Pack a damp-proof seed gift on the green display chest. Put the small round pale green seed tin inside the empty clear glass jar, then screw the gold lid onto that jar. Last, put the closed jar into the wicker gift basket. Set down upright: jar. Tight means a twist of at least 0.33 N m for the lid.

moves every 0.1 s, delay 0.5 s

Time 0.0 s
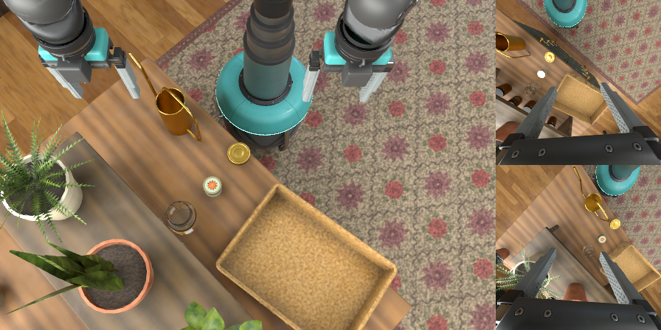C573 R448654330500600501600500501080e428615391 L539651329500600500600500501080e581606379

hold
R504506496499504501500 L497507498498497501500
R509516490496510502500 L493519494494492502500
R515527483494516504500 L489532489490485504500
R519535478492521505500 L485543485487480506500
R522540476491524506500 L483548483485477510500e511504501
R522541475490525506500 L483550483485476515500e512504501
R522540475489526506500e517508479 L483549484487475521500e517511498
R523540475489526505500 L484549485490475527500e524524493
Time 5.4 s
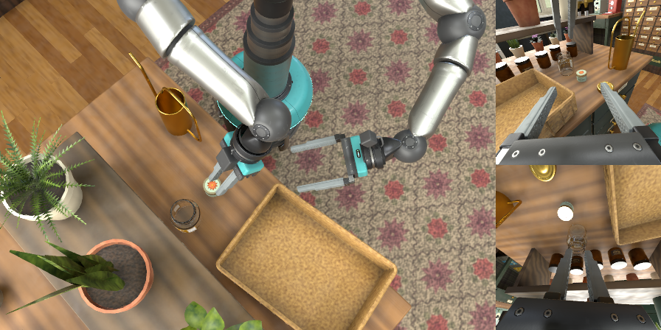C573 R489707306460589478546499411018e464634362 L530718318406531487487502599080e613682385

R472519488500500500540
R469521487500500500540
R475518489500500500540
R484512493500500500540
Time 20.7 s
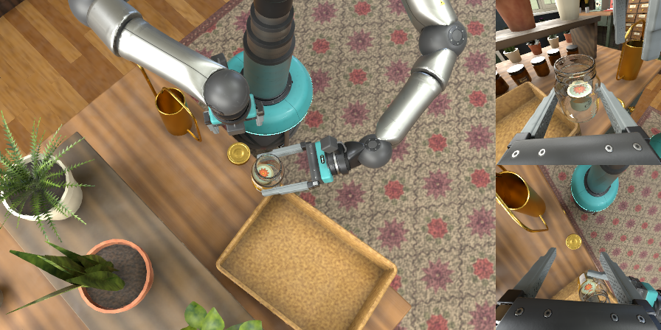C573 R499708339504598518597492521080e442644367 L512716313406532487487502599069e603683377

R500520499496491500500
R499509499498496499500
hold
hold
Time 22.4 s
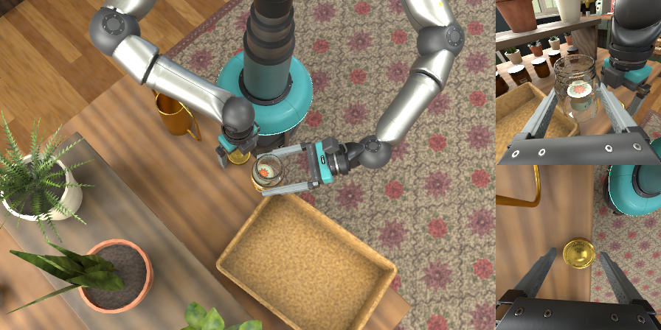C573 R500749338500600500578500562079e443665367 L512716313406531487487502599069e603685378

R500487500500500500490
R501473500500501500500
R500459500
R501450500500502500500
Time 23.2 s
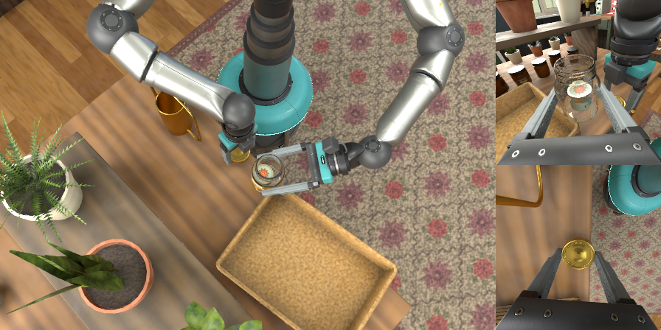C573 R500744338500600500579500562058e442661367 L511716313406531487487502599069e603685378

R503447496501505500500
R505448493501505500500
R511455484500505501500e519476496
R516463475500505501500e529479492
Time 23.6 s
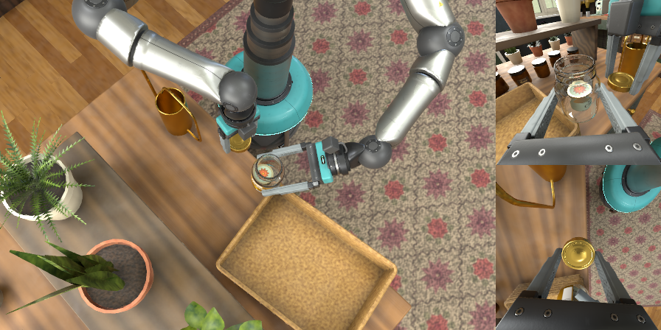C573 R500721337501600500581500558058e440650368 L512716313406531487487502599069e603685378

R521478468500505500500
R524490464499505500500
R525500463499505500500
R523503464499504500500
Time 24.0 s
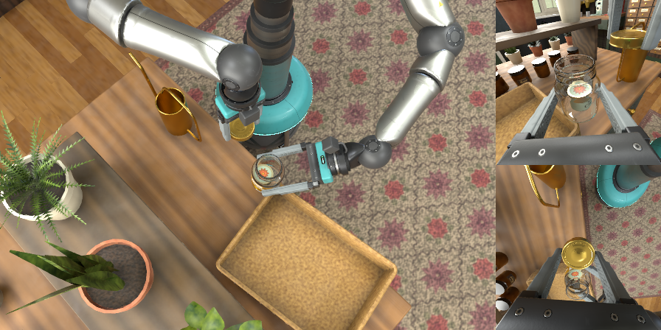C573 R502699335501600500585499552058e442640368 L511716313406531487487502599069e603685378

R517504472499503500500
R511503481
R505502490
hold
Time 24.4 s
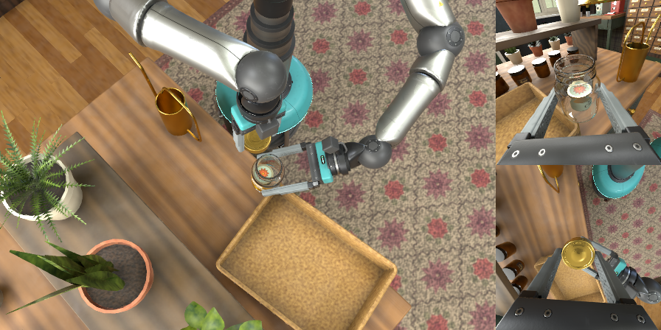C573 R510688322500600501589500546058e457635363 L511716313406531487487502599069e603685378

hold
hold
R497507506
R495513512
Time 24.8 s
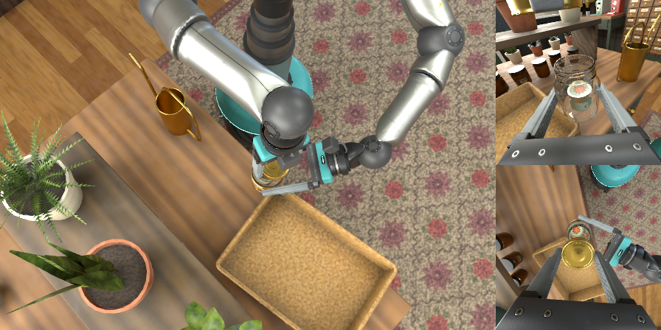C573 R518689310500600501591500542058e473637361 L512716313406531487487502599069e603685378

R494517513
R495518511
R497518507
R499516503
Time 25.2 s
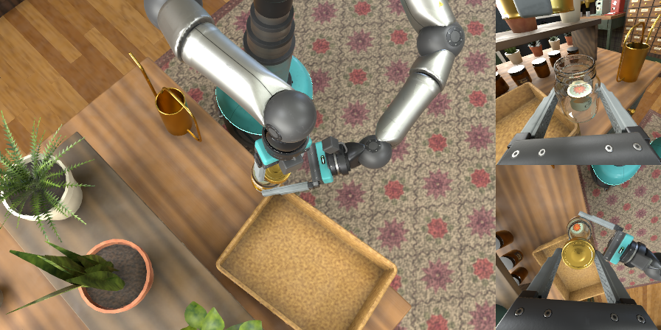C573 R518689309500600500591500542058e474637361 L512716313406531487487502599069e603685378

R500514501
R500511500
R500509499
R500508500
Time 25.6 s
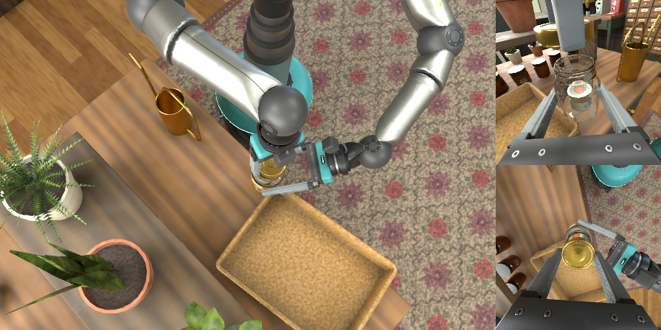C573 R516696314500600500591500542058e466639361 L512716313406531487487502599069e603685378

R500505500
R499502500500503500500
R500501500500516500500
R500501500500531500500
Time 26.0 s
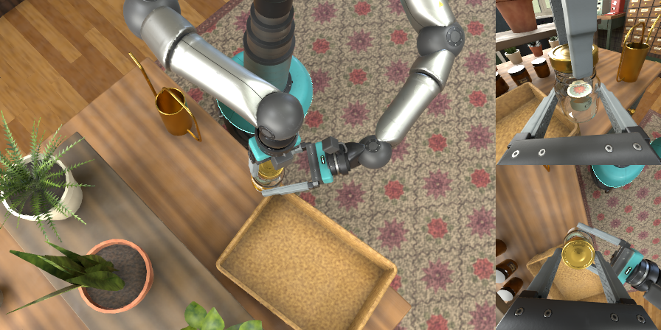C573 R516702315500600500591500542058e465642360 L511716313406531487487502599069e603685378

R500500500500543500500
R500500501500550499500e501495500
R500501501500554499500
R500501501500555499500
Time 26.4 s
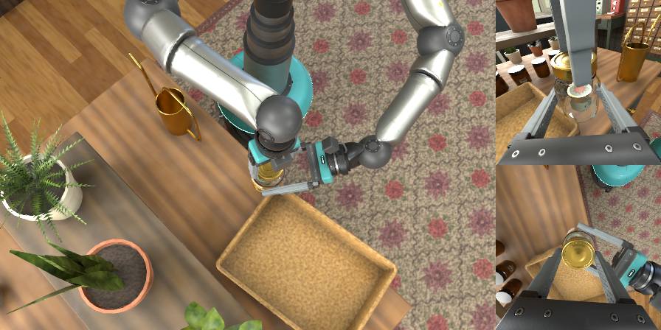C573 R516704315500600500592500540058e465643360 L511716314406531487487502599069e603685378

R500501500500554499500
R501501500500554499500
R501501500500554499500
R501501501499554499500
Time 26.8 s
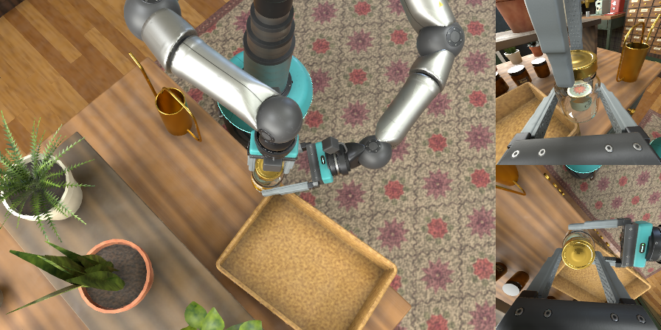C573 R516704315500600500599500483058e465642360 L512716314406531487487502599069e603685378

R501501500499554499500e499494502
R501501500499554499500
R501500500499555499500
R501501500499555499500
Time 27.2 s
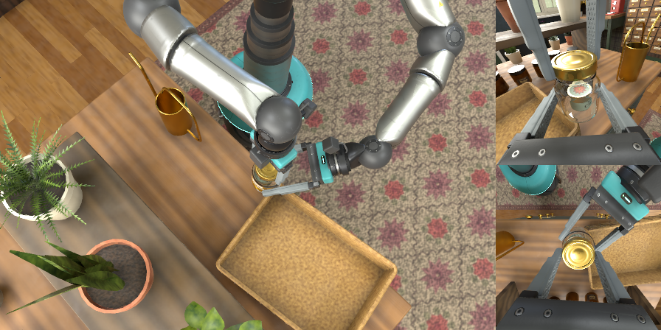C573 R516704315500600500556501417058e465641360 L512716313406531487487502599068e603685378

R501501499499554499500
R501501499499554499500
R501501499499554499500e502493501
R501501499499554500500
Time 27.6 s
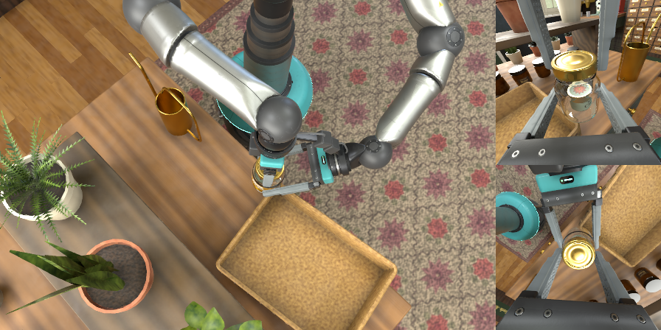C573 R516704315499600501481501402058e466639361 L512716313406531487487502599068e603685378

R501501498499555500500
R500501498499555500500
R500501498499554500500
R500501498499554500500
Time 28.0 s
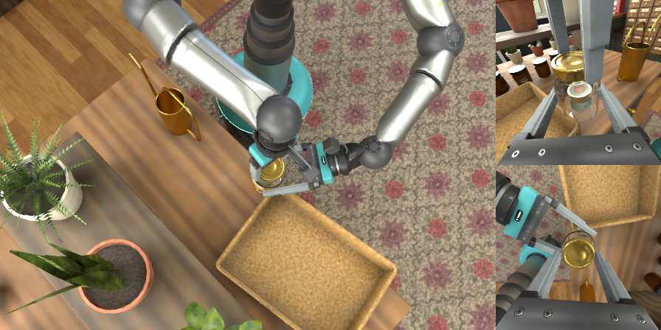C573 R516704316500600501416501446058e466638361 L512716313406531487487502599068e603685378

R500501498499555500500
R499501498499553500500
R499501498499545500500
R499501498499535500500
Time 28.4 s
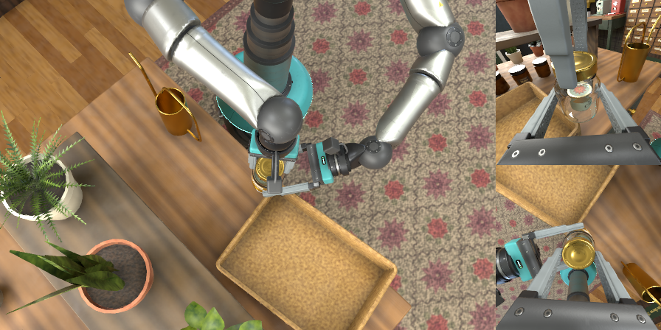C573 R516704316500600501403500523058e467635361 L512716313406531487486502599068e603685378

R499500498499521500500
hold
hold
hold
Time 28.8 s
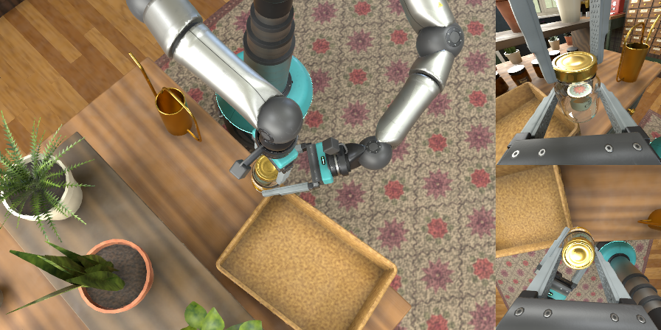C573 R516705316500600501447499585058e468633362 L512716313406531488488501599068e602685378

R501501499499502500514
hold
hold
hold
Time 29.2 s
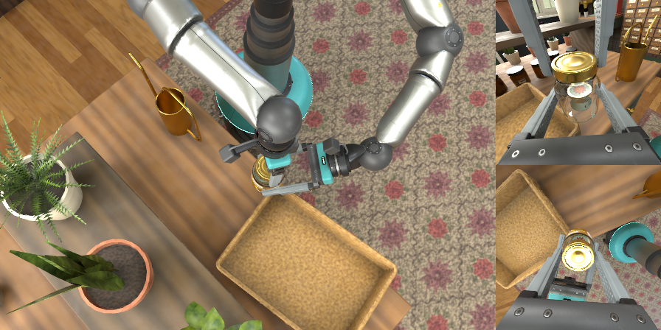C573 R516704315500600501475499597059e468632362 L512716314406531488488502599069e602685377

R501499500501501497500
R501498500502502491500e488500501
R502499501503502484500
R502499501504503477500
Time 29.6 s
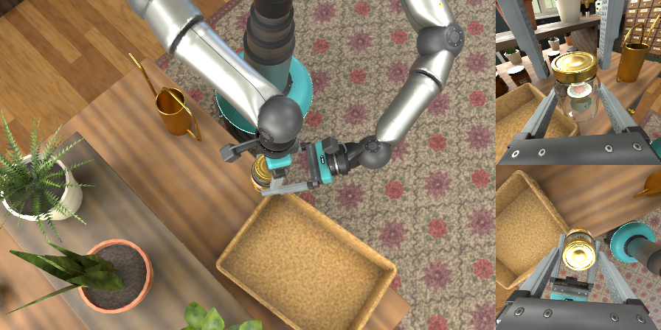C573 R516705315500600500476500597072e468632362 L511715313406531487487502599069e602685378

R503500501505503476500
R502500500504503480500
R502500500503502486500
R501500500501501491500
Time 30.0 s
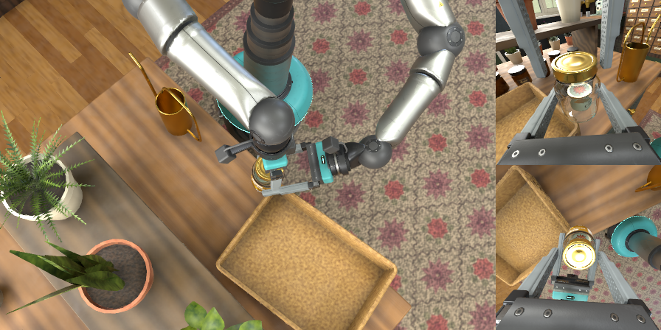C573 R516704315508600502479500598072e466632362 L512716313406531487487502599069e603685378

R500500500501501495460
R501500500500500498460
R501500500500500499460
R500500500500500500460
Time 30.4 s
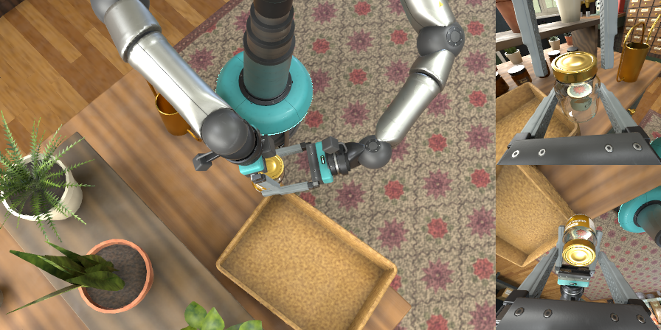C573 R518704315539592507483500599072e453639364 L512716313406531487487502599069e603685378

R499500500500500500490
R500500500500500500490
R500500500500500500490
hold
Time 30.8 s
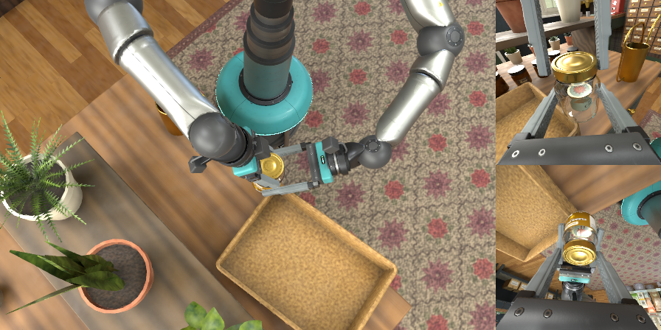C573 R518704316545589507483500599059e450641364 L512716313406531487487502599069e603685378

hold
hold
hold
L500500501500500500512
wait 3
L505500500
L515500502
